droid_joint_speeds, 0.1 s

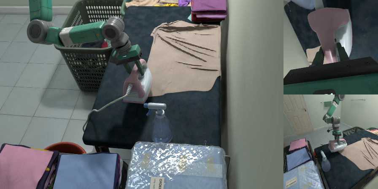R joints -87 -43 102 100 38 -84 -93, 438 -330 158, 34 -13 -93, -94 0 -34, 38. Torso joints 234. Camera 701 -1291 1081, -18 66 -73, 98 16 -10

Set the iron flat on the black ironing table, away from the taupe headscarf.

[0.29, -0.06, 0.08, -0.25, 0.20, 0.16, -0.49, 1.00, 0.000]
